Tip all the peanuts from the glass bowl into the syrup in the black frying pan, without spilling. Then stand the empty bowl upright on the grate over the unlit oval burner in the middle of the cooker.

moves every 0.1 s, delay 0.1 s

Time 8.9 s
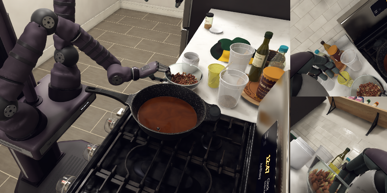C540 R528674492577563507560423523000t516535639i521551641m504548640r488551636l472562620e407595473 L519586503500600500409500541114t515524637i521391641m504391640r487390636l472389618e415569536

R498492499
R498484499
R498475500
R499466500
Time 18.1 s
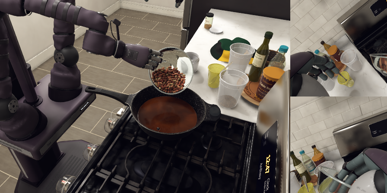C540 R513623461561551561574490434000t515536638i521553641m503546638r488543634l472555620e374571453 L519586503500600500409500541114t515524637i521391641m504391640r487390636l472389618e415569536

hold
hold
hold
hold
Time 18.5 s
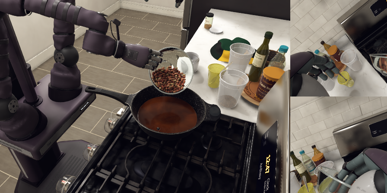C540 R513623461561551561574490434000t515536638i521553641m503546638r488543634l472555620e374571453 L519586503500600500409500541114t515524637i521391641m504391640r487390636l472389618e415569536

hold
hold
hold
hold
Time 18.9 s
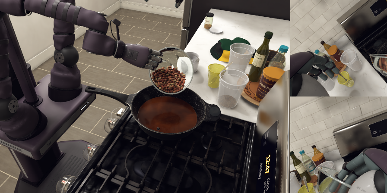C540 R513623461561551561574490434000t515536638i521553641m503546638r488543634l472555620e374571453 L519586503500600500409500541114t515524637i521391641m504391640r487390636l472389618e415569536

Rt494521492i498476488m501494497r501497498l500499500
hold
hold
Ri501475487r500499500l500499500
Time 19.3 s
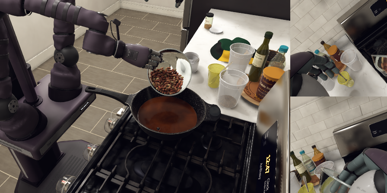C540 R513623461561551561574490434000t515536639i518554641m504546638r489541633l472554620e374571453 L519586503500600500409500541114t515524637i521391641m504391640r487390636l472389618e415569536

Ri501475486r499502502
hold
hold
Rt493523491i497478488l500499500
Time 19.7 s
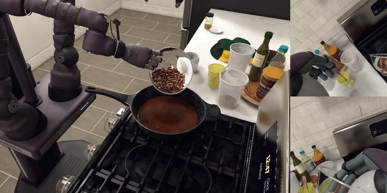C540 R513623461561551561574490434000t515536639i523552641m504546639r488544635l472554620e374571453 L519586503500600500409500541114t515524637i521391641m504391640r487390636l472389618e415569536

Rt494523491r501496498
hold
hold
Rt493525490i492482490r501496497
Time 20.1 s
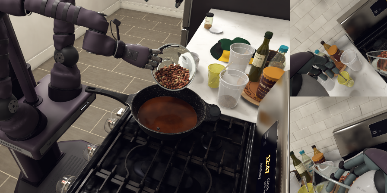C540 R513623461561551561574490434000t516534639i527550640m504545638r488544636l472554621e374571453 L519586503500600500409500541114t515524637i521391641m504391640r487390636l472389618e415569536

hold
Rt494525490i493481489l501499500
Ri495478488l500499500
hold
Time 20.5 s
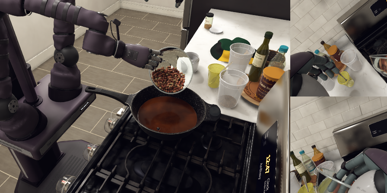C540 R513623461561551561574490434000t515535639i523553641m504545638r488542634l473553620e374571453 L519586503500600500409500541114t515524637i521391641m504391640r487390636l472389618e415569536

hold
hold
hold
hold
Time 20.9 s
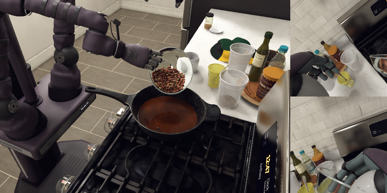C540 R513623461561551561574490434000t515535639i522553641m504545638r488542634l472552620e374571453 L519586503500600500409500541114t515524637i521391641m504391640r487390636l472389618e415569536

hold
hold
Rt495523491i497476487l500499500
hold
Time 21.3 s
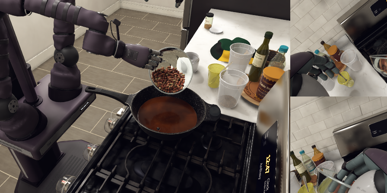C540 R513623461561551561574490434000t515535639i521553641m504545638r488542634l472552620e374571453 L519586503500600500409500541114t515524637i521391641m504391640r487390636l472389618e415569536

hold
R495497500503502499500r500501501l500499500e497499498
R492498500507503500500e494498496
R491498500513505502500e493498497
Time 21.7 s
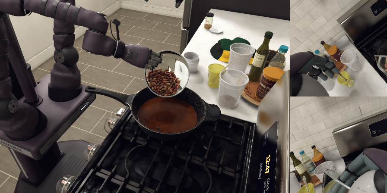C540 R513623461562550561574491433000t513535639i516553641m504545638r489542634l472551620e374571453 L519586503500600500409500541114t515524637i521391641m504391640r487390636l472389618e415569536

R492498498518506503500e494499497
R499496494521508503500e501500499
R507494490522509502500e508501500
R514492488523509502500e513500497
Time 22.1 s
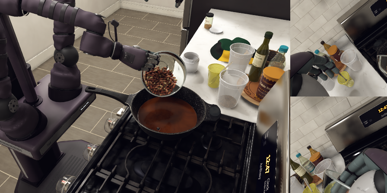C540 R511622460565539565569507428000t513535639i516553641m504545638r489542634l472550620e372571452 L518586503500600500409500541114t515524637i521391641m504391640r487390636l472389618e415569536

R516492487523509501500e515499493
R514492487524509501500e514497489
R511493487524509500500e512496486
R509494488524509500500e510496485
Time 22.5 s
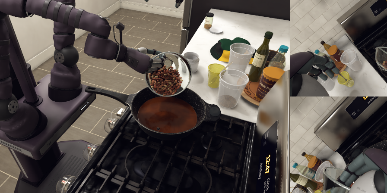C540 R517620456571523567560529426000t512535639i516553641m504546638r489542634l472550620e377571451 L519586503500600500409500541114t515524637i521391641m504391640r487390636l472389618e415569536

R507495488523509500500
R505496489523508500500
R503496490522508499500
R502497490521507499500t500523492i502477487l500499500
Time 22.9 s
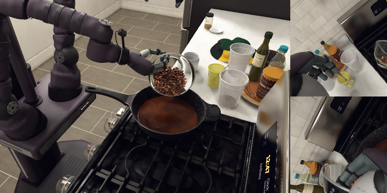C540 R520618453577506563553548430000t511535639i516552640m504547639r489542634l472550620e380570446 L519586503500600500409500541114t515524637i521391641m504391640r487390636l472389618e415569536

R501496490519507498500
R499496489518506498500i500478488m501493496
R498497488516505498500t499525490i496483491m501494497r500498499l500499500
R497498489515504498500t501526490i497486492r500496498
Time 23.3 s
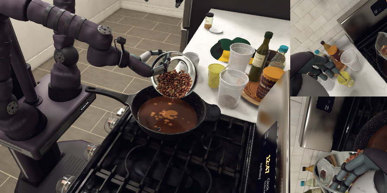C540 R521617449582491556549562439000t510534639i520548638m504547639r488545635l472550621e381570447 L519586503500600500409500541114t515524637i521391641m504391640r487390636l472389618e415569536

R497498489515504498500t503526490i499484491
R497499486515504498500
R496498485515504498500
R496498483515504498500t503527490i497485493r501498499l500499500
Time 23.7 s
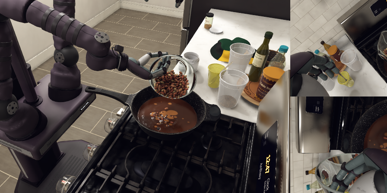C540 R521616445585481550547571448000t511533640i522548638m505547639r487544635l472549620e381570448 L519586503500600500409500541114t515524637i521391641m504391640r487390636l472389618e415569536

R496498482515504498500
R497498482515504498500i497486493r501496498
R497499481516504499500
R497498480517504498500t504527490i497485492l500499500
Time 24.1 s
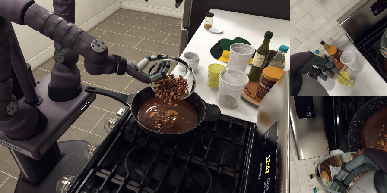C540 R520616439586472542546579459000t511533640i522548639m505547639r488544635l472548620e382570446 L519586503500600500409500541114t515524637i521391641m504391640r487390636l472389618e415569536

R496499479518504498500
R495499479518504498500
R495500479518504498500t505527490r501495497l500499500
R494500478520504499500
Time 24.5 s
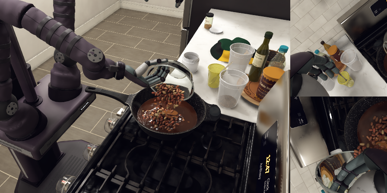C540 R520616432588463531545585473000t511533640i521548639m505547639r488544635l472547620e383569442 L519586503500600500409500541114t515524637i521391641m504391640r487390636l472389618e415569536

R493502478523504499500
R492503478525504499500t506527489i498487493m500493496
R491505478525504499500
R490505478525504498500e499498481
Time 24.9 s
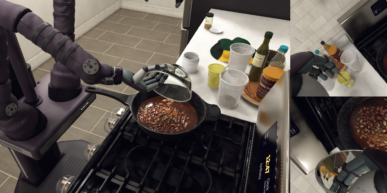C540 R518616424588456517545589493000t512533640i521548638m505547639r488545635l472547621e383567435 L519586503500600500409500541114t515524637i521391641m504391640r487390636l472389618e415569536

R490506480524504498500e499498482
R491504483521503499500t507528489i499488494l500501500e499498484
R492503486517503499500e499498486
hold
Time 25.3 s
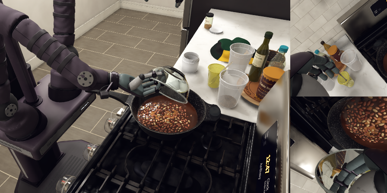C540 R515618417588453501546588513000t512533640i521547638m505547638r488545635l472547621e382567429 L519586503500600500409500541114t515524637i521391641m504391640r487390636l472389618e415569536

hold
R498499498502500499500t508528489i499489495m500492496l500499500
hold
hold
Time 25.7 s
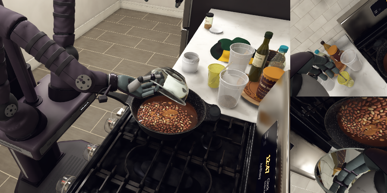C540 R514619415588453497547586518000t513533640i521547638m505547639r488545635l472548621e382566427 L519586503500600500409500541114t515524637i521391641m504391640r487390636l472389618e415569536

hold
hold
hold
Rt508529489i498490496r501495497
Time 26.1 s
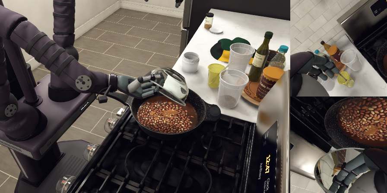C540 R514619415588453497547586518000t513533640i522547638m505547639r488545635l472547621e382566426 L519586503500600500409500541114t515524637i521391641m504391640r487390636l472389618e415569536

hold
hold
hold
hold
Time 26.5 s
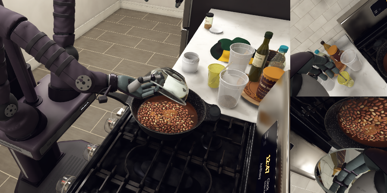C540 R514619415588453497547586518000t513533640i521548639m505547639r488545634l472547621e382566426 L519586503500600500409500541114t515524637i521391641m504391640r487390636l472389618e415569536

hold
Rt509529488
hold
hold
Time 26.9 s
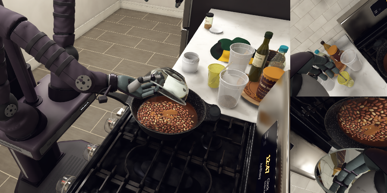C540 R514619415588453497547586518000t514533640i521548639m505547639r488544634l472547621e382566426 L519586503500600500409500541114t515524637i521391641m504391640r487390636l472389618e415569536

hold
hold
hold
hold
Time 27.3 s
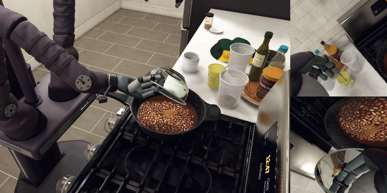C540 R514619415588453497547586518000t514533640i521548639m505547639r488544634l472547621e382566426 L519586503500600500409500541114t515524637i521391641m504391640r487390636l472389618e415569536

Rt509529488i498491496m500491495r501495497
hold
hold
hold
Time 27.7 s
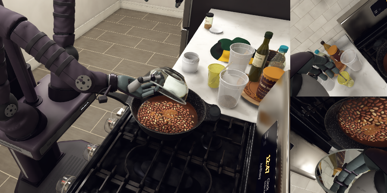C540 R514619415588453497547586518000t514533640i520548639m505547638r488544633l472547621e382566426 L519586503500600500409500541114t515524637i521391641m504391640r487390636l472389618e415569536

hold
hold
hold
hold
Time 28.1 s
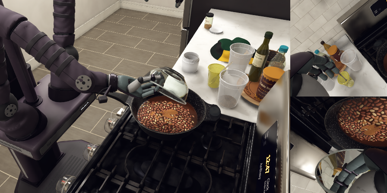C540 R514619415588453497547586518000t514533640i520548639m505547638r488544633l472547621e382566426 L519586503500600500409500541114t515524637i521391641m504391640r487390636l472389618e415569536

hold
hold
Rt509529488i500492497r501496498
hold
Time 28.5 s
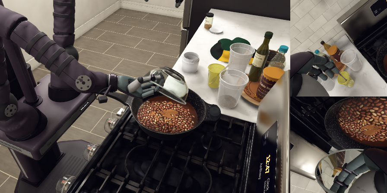C540 R514619415588453497547586518000t514533640i520548639m505547638r488544633l472547621e382566426 L519586503500600500409500541114t515524637i521391641m504391640r487390636l472389618e415569536

hold
hold
hold
hold
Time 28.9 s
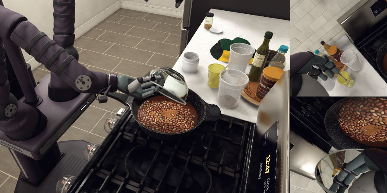C540 R514619415588453497547586518000t515533640i521548639m505547638r488544633l472547621e382566426 L519586503500600500409500541114t515524637i521391641m504391640r487390636l472389618e415569536

hold
hold
hold
hold
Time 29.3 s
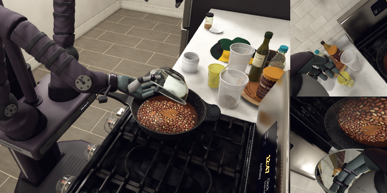C540 R514619415588453497547586518000t515533640i521548639m505547638r488544633l472547621e382566426 L519586503500600500409500541114t515524637i521391641m504391640r487390636l472389618e415569536

hold
Rt509530487i499493497m500490494r500497498
hold
hold
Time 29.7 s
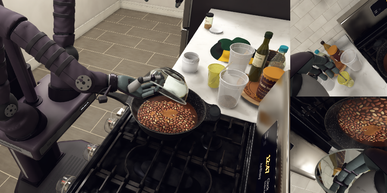C540 R514619415588453497547586518000t515534640i521548639m505548638r488544633l472547621e382566426 L519586503500600500409500541114t515524637i521391641m504391640r487390636l472389618e415569536

hold
hold
hold
hold
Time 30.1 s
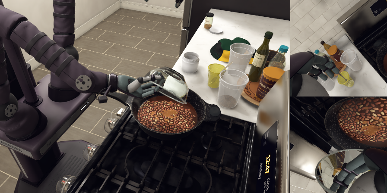C540 R514619415588453497547586518000t515534640i521548639m505548638r488545633l472547621e382566426 L519586503500600500409500541114t515524637i521391641m504391640r487390636l472389618e415569536

hold
hold
hold
hold
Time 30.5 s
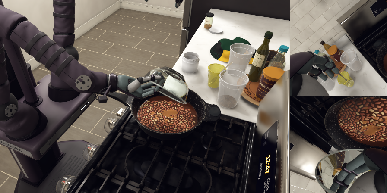C540 R514619415588453497547586518000t515534640i521548639m505548638r488545633l472547621e382566426 L519586503500600500409500541114t515524637i521391641m504391640r487390636l472389618e415569536

hold
hold
hold
hold
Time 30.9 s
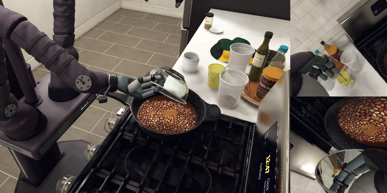C540 R514619415588453497547586518000t515534640i521548639m505548638r488545633l472547621e382566426 L519586503500600500409500541114t515524637i521391641m504391640r487390636l472389618e415569536

hold
hold
R499495499495499500500
R499491498489498500500
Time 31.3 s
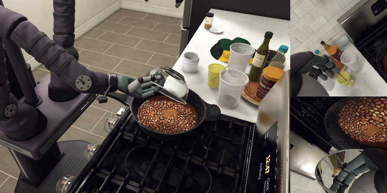C540 R514619415588453497547586518000t515534640i521548639m505548638r488545633l472547621e382566426 L519586503500600500409500541114t515524637i521391641m504391640r487390636l472389618e415569536

R499487497483497500500
R498485497479497500500i499493498r501497499
R498486496476496501500
R498487496475496501500
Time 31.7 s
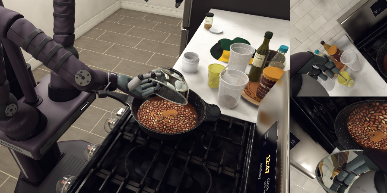C540 R514616415588454509546589502000t516534640i521549640m505548638r488544633l472547621e380566426 L519586503500600500409500541114t515524637i521391641m504391640r487390636l472389618e415569536

R499489494475495500500
R499491493475495500500
R498492490475495500500
R497494488476495501500t506528488i499491496m499488493r500499500
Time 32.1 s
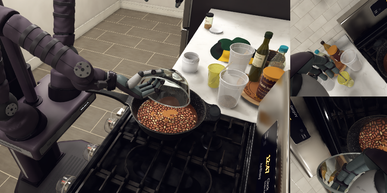C540 R514613414588461527545587479000t517535639i521550641m505548638r489543633l472547621e378566425 L519586503500600500409500541114t515524637i521391641m504391640r487390636l472389618e415569536

R497495486476495501500e499500500
R497496484476494501500t505527488i499489495m501490494e502500501
R497498482475494500500m502493496e504500503
R496499480475494500500t503525489i499487495m502492496r500502501l501500499e506501502
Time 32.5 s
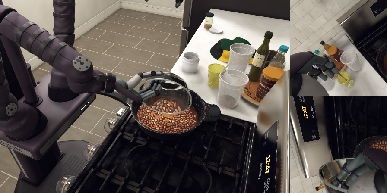C540 R514613410586472542546579458000t520537639i521552641m504547638r489543633l472547621e378566425 L519586503500600500409500541114t515524637i521391641m504391640r487390636l472389618e415569536

R496501477475494500500t501525489m501491495
R495501476475493499500
R495502476475493498500
R495503475476493497500
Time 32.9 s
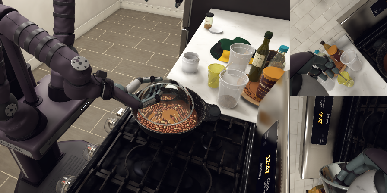C540 R512614404583487555549564441000t520537639i521552641m505547638r489545634l473547620e380566425 L519586503500600500409500541114t515524637i521391641m504391640r487390636l472389618e415569536

R495503474476493497500t499524489i499486494m500491495
R495504473476493497500
R495504472475493496500
R495505473475493496500
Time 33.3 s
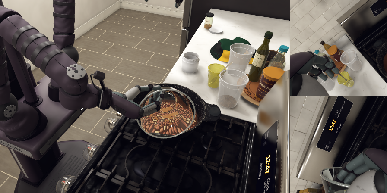C540 R511617396578501563556544430000t520538639i521553641m505546637r489545634l473547620e384567424 L519586503500600500409500541114t515524637i521391641m504391640r487390636l472389618e415569536

R495505473476492496500t497524489i499485493l499501500
R495505474476492496500
R495505474476492495500e517505491
R495506475476493494500t496523490m500493496l501500500
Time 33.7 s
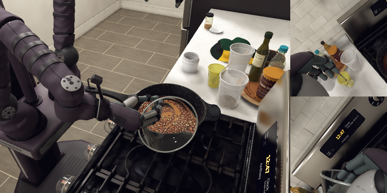C540 R509620387572517567564522426000t520538639i522553641m505545637r489545634l472548620e389568421 L518586503500600500409500541114t515524637i521391641m504391640r487390636l472389618e415569536

R495507477476493494500
R496508478476494493500
R496510480475494493500
R496512481476494492500t494523490i498484493l499501500
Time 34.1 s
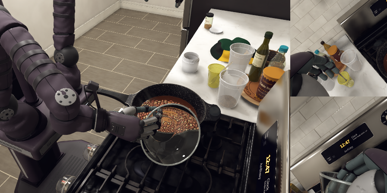C540 R508623380568531566570498429000t521538638i522553642m505545637r489545634l473548620e394569417 L518586503500600500409500541114t515524637i521391641m504391640r487390636l472389618e415569536

R495515483476494492500
R496517485476494491500
R496519487475495491500e519508493
R496520490475495491500t493522490i498482492m500495497
